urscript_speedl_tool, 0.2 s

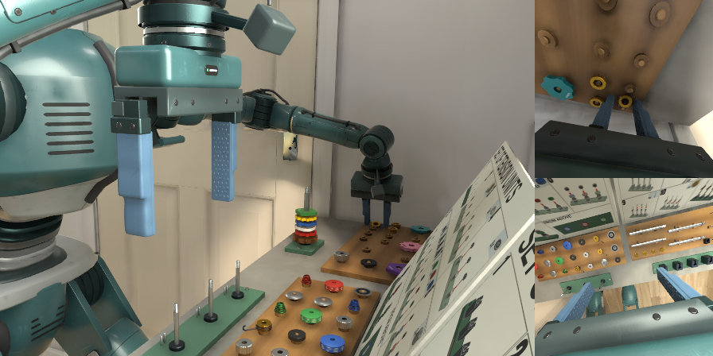R -65 91 370, 0 100 0, -41 0 -91, 110. L 268 299 1053, 13 94 32, -91 -1 41, 34. Base. Camera 326, 0 19 98, 100 -2 0

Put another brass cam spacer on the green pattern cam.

speedl(in_tool([0.000, 0.000, 0.000, 0.00, 0.00, 0.00]), a=5) # right
rq_move(0) # right
speedl(in_tool([0.000, 0.000, 0.002, 0.00, 0.00, 0.00]), a=5) # left
rq_move(235) # left
set_base([0.000, 0.000, 0.00])
